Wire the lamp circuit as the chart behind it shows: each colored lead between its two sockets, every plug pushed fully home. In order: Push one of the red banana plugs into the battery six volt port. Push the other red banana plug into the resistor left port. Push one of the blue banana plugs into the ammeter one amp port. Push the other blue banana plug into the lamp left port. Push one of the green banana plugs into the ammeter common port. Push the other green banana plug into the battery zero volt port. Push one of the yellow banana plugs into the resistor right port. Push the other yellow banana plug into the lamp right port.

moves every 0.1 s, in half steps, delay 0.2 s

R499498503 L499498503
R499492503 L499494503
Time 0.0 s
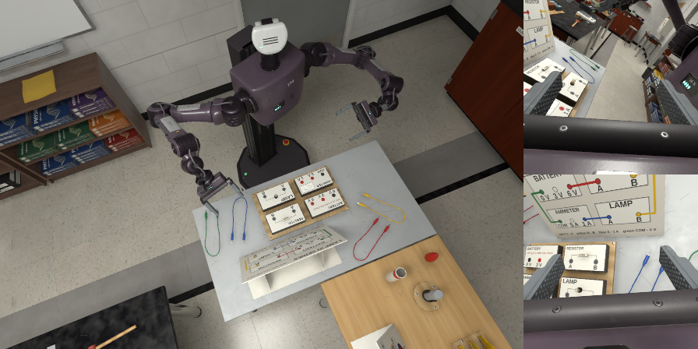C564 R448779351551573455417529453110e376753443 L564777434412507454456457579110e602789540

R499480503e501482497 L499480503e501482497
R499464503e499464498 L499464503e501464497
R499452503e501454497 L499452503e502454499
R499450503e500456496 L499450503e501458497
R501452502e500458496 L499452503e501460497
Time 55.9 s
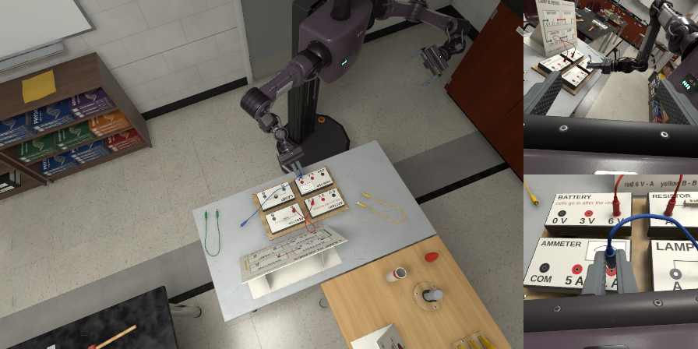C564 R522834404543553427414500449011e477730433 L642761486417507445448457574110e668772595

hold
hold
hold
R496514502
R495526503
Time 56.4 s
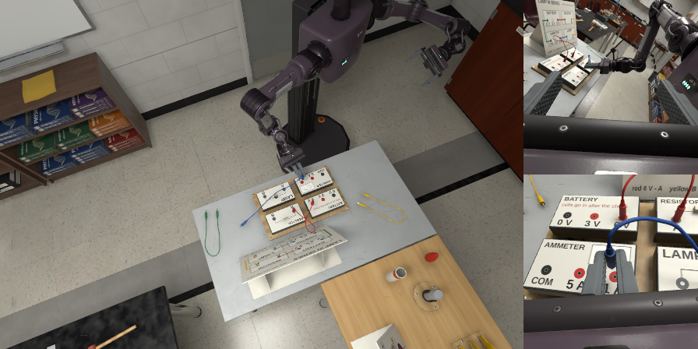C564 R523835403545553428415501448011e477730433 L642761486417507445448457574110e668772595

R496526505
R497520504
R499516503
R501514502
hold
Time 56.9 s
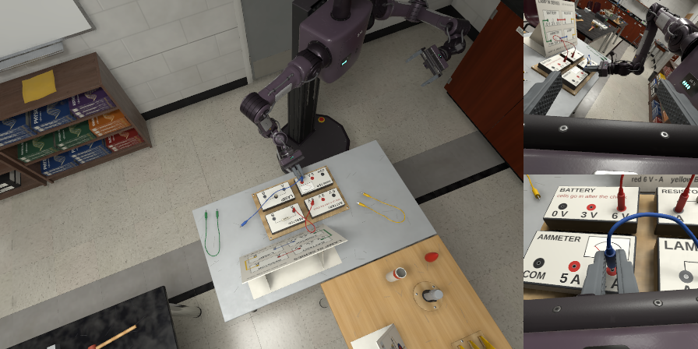C564 R522841404545552428415501448011e476736433 L642761486417507445448457574110e668772595

R497504504501500502500
hold
hold
R497512504
R497522504
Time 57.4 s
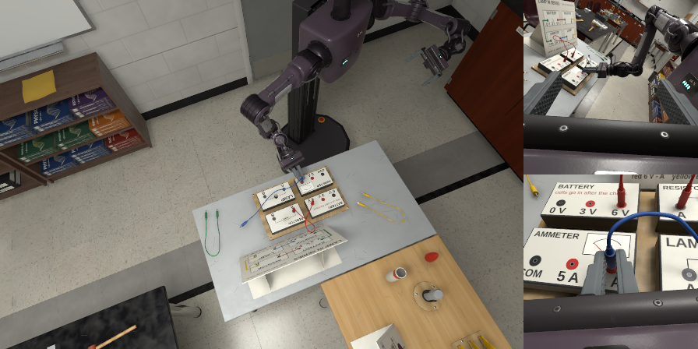C564 R522842403545552427415500448011e475738433 L642761486417507445448457574110e668772595

R496522506
R496522506
R497520504
hold
R497510504
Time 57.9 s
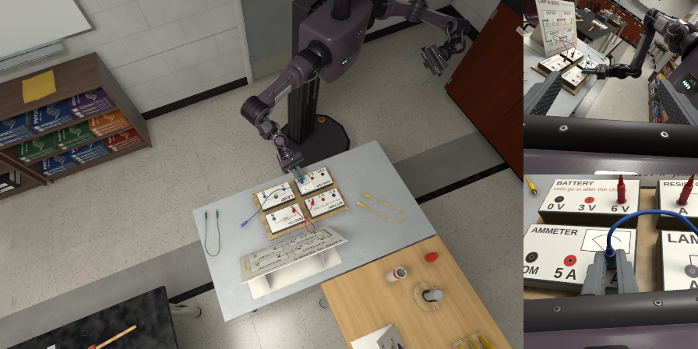C564 R522844403545551426415500448011e475741433 L642761486417507445448457574110e668772595

R497508504
R497502504
R499498503
R499496503
hold
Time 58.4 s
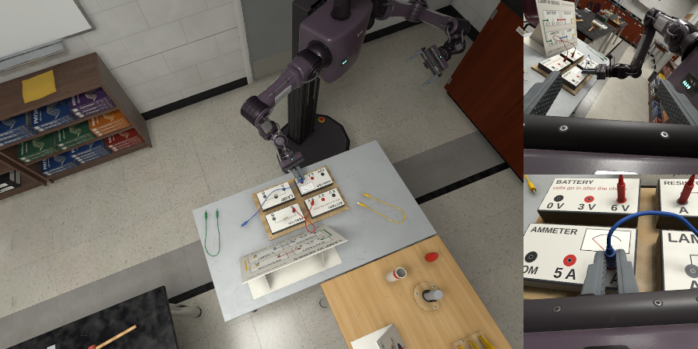C564 R522844403545552427415500448011e475740433 L642761486417507445448457574110e668772595

hold
R497502504
R497508504
hold
L498500501
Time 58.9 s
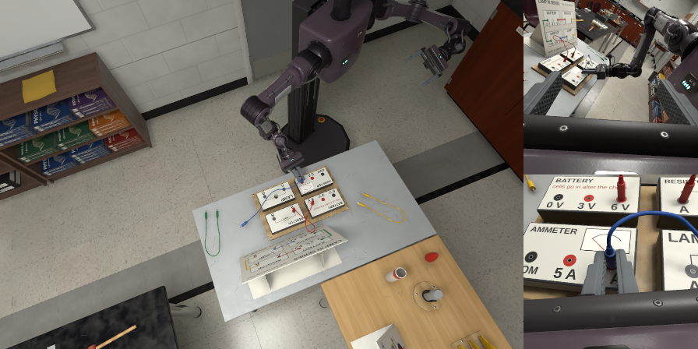C564 R522844403545552427415500448011e475740433 L642761486417507445448457574110e668772595

R497504504
R499502503
R499500503
hold
hold
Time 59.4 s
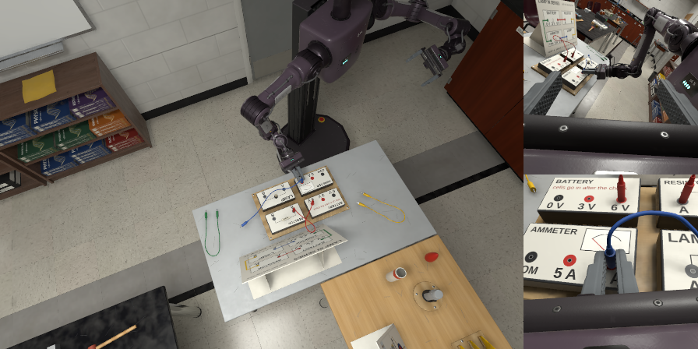C564 R522844403545552427415500448011e475740433 L642761486417507445448457574110e668772595

R497500504500500500525
hold
hold
hold
R499500503
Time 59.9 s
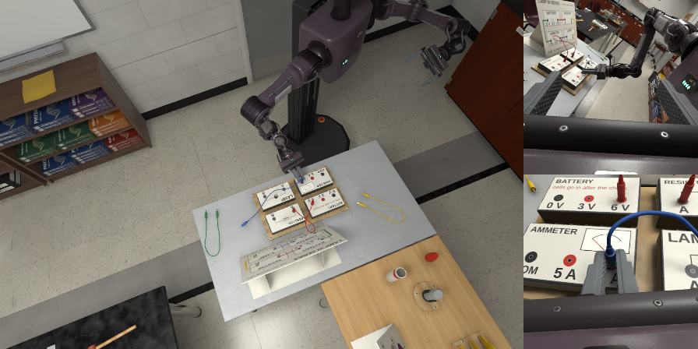C564 R522844403545552427415500448014e475740433 L642761486417507445448457574110e668772595

hold
R499498503
R491494514
R484486526503500501500
R483468529506500504500
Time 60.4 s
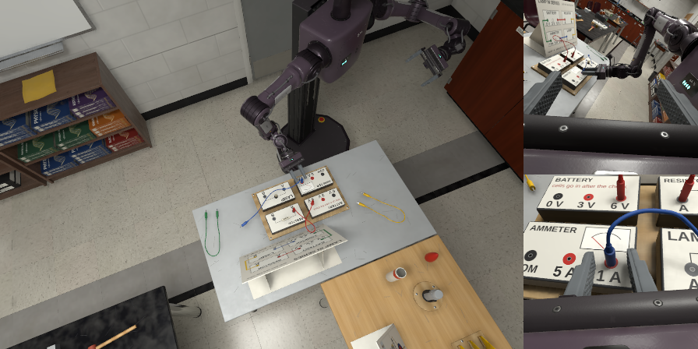C564 R521844405545553428415500448036e475740433 L642761486417507445448457574110e668772595

R486450525510500506500
R489430522514500511500
R489416519518500513500
R492412515523500513500
R497422511523498513500
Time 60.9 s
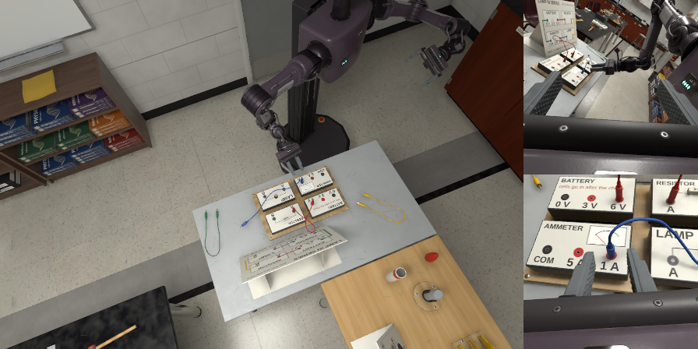C564 R517829411540564434415500448036e481716433 L641761486417507445448457574110e668772595

R497454508514498509500
R499484503
hold
R496500500500500500500
hold
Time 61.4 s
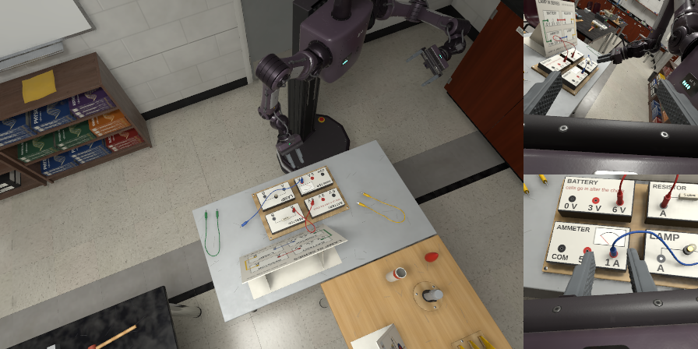C564 R517818412536573442415500447036e494695437 L642761486417507445448457574110e668772595

B500499500
B497494500
B492483500
B487471500
B482460500
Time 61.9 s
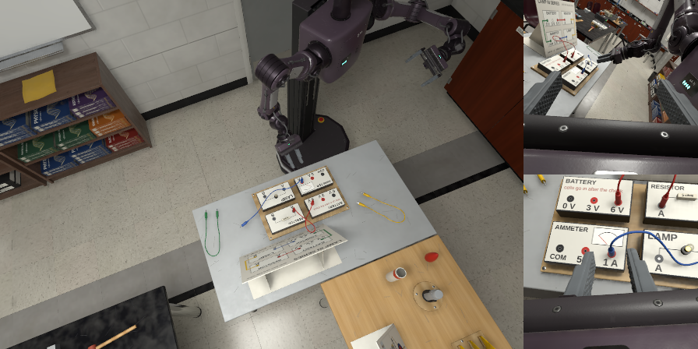C564 R515818411535573441415499447036e490695436 L640761485417506445448457574110e665772594

B478451499
B475446499
B475444500
B475445500
B476448500
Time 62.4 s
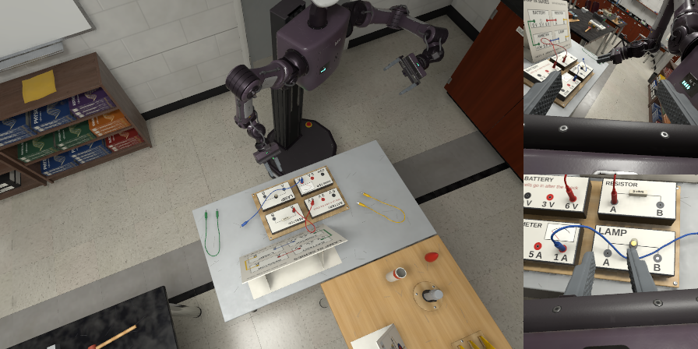C564 R486819400536573442415500448036e463695426 L611761474417507445448458574110e638772583

B479454500
B483462500
B488472500
B493484500
hold
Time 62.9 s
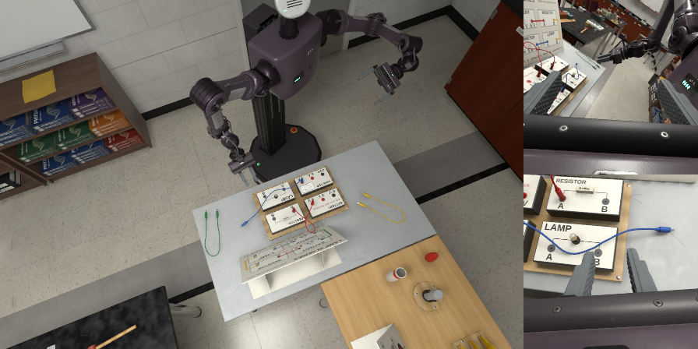C564 R462819390536573442415500448036e439695416 L586761464417507445448457574110e614772574

hold
hold
hold
hold
hold
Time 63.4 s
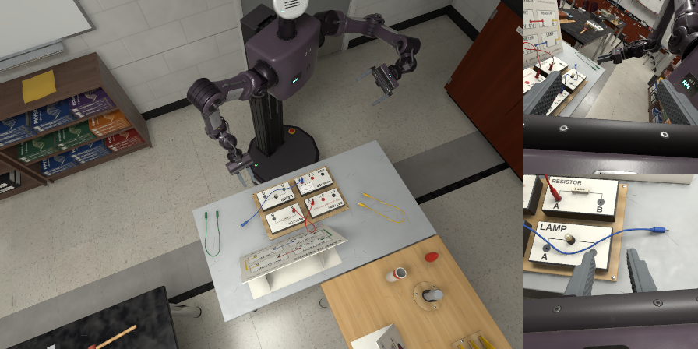C564 R462818390535573441415499448036e438695416 L587761464417507445448457574110e613772573

hold
hold
hold
hold
R497494499507486505500
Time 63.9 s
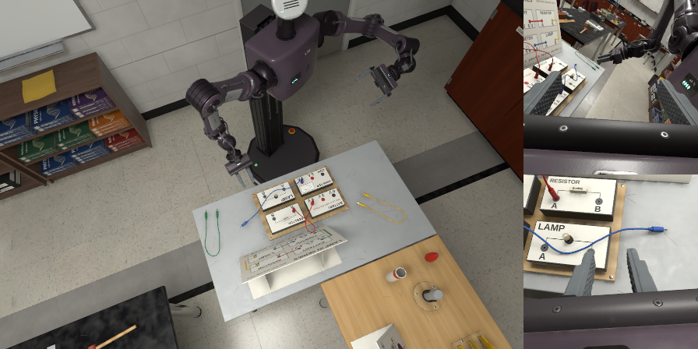C564 R461818390536573442415500448036e438695416 L586761464417507445448457574110e613772573

R497490495514474509500
R497490490514470511500
R497490486514468513500
R495492482514468513500
R493494479514468515500
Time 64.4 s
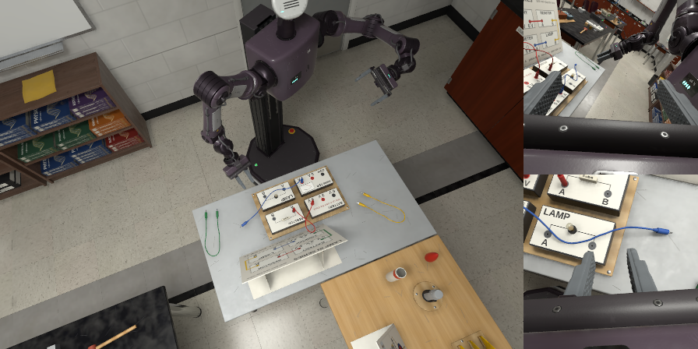C564 R461817388540581458428499430036e448687418 L586761464417507445448457574110e613772573

R493496472513468516500e525486505
R493498470510468515500e499490512
R492502466510468515500e486496512
R491504464509470518500e485502506
R491506464507470519500e486506498
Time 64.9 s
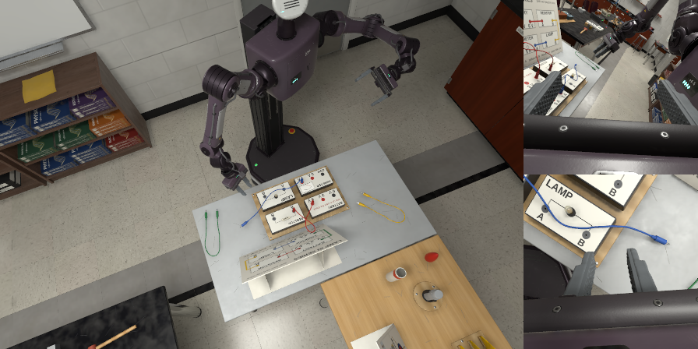C564 R459816380537591480453500412036e452684419 L586761464417507445448457574110e613772573

R492510463507468519500e486512489
R491514462505468518500e487520484
R490516463505470518500e492524480
R491520464504470521500e493526474
R492522466501468520500e496528471
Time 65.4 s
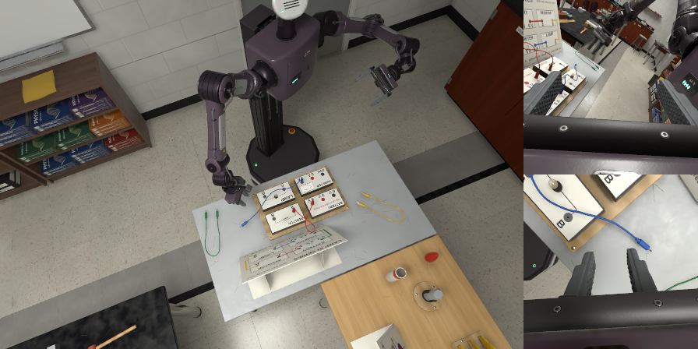C564 R457820369525597495481500402036e448689417 L586761464417507445448457574110e613772573

R492526468501468520500e508532467
R492532471499470521500
R493538474498470519500
R494540476497468520500e525536462
R494544480495468521500
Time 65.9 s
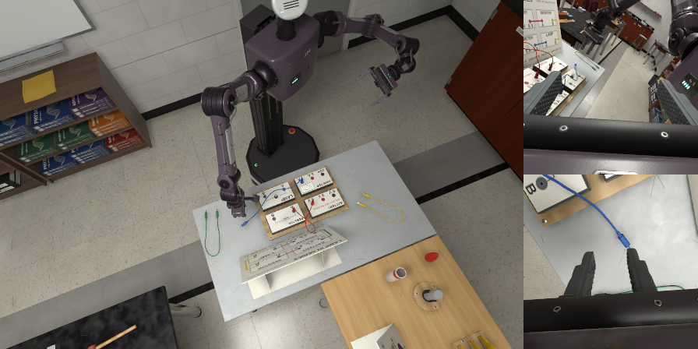C564 R455829360507600501511500401036e452697407 L586761464417507445448457574110e613772573

R494548485494470519500
R495552491495472516500e527542470
R495548496494474514500e512540476
R497528499496484509500e504524487
hold
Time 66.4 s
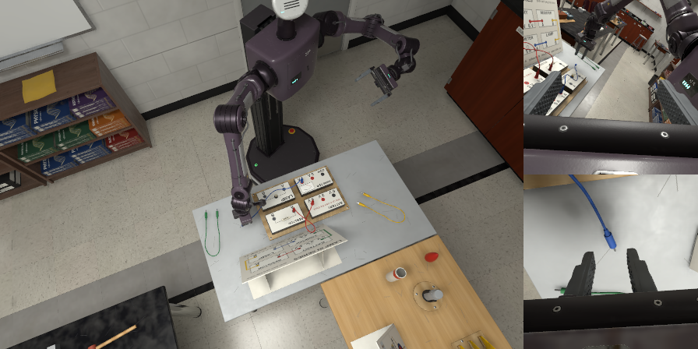C564 R454843355490599496538500408036e458707399 L586761464417507445448457574110e613772574

hold
hold
hold
hold
hold
hold
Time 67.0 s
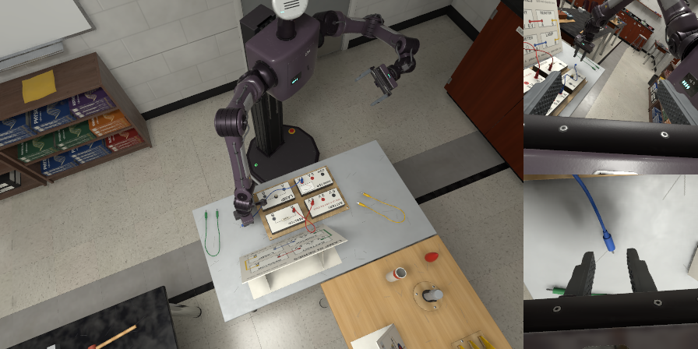C564 R454844355489599495540500408036e458708399 L586761464417507445448457574110e613772574

hold
R498512501503492492500
R495528503507484483500
R491534505509484482500
R495532503507488487500
R499530503504490491500
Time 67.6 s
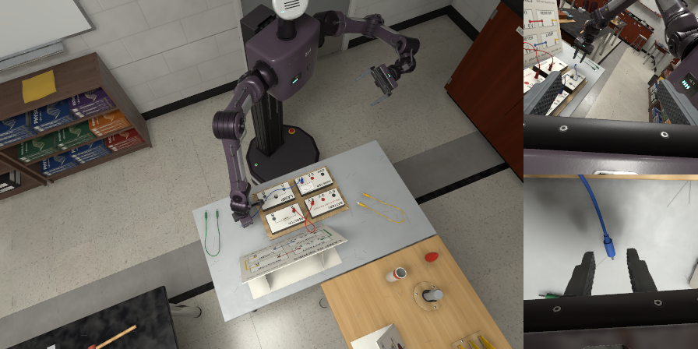C564 R452850355499600500549500413036e454713397 L586761464417507445448457574110e613772574

R501524502503492492500
R499518503504494494500
R499512503504496494500
R499506503
R499500503
